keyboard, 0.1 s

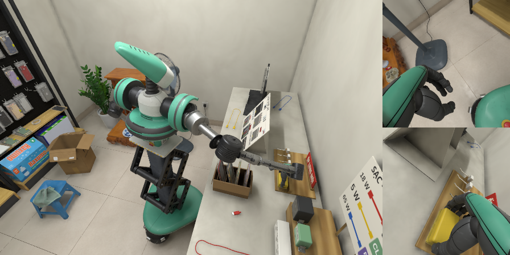R 452 917 653, 0 100 0, 29 0 96, 71, tips 15 3 125, 21 89 125, 4 90 125, -13 89 121, -27 85 109. L -350 1271 1261, 6 95 -32, -37 -28 -89, 17, tips 15 -31 124, 24 -62 125, 6 -62 125, -10 -40 66, -21 -39 60. Base. Camera 1828, -3 63 77, 100 5 0

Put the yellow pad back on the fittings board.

R> f4 x15
